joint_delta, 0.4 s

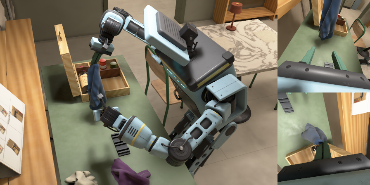R joints 149 47 -89 110 92 -95 -20, 516 -226 352, 46 -5 -88, 88 -12 47, 2. L joints 102 25 -64 85 112 -66 -47, 549 -20 207, -11 -82 -57, -99 13 0, 56. Torso joints 389. Base. Camera 888 1020 1192, -35 -70 -62, -90 43 3

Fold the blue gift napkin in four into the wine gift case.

R500500500500500500500503 B500500500
